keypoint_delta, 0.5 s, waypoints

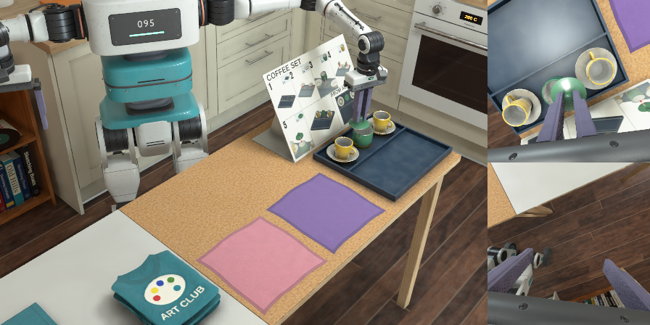R -587 857 1273, 0 100 0, -96 0 -27, 128. L 379 1020 1586, 0 100 0, -89 0 -45, 16. Base. Camera 1931, 0 61 80, 100 -1 0

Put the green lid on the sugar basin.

R499500499 L523500522516500507488500493 B500500500
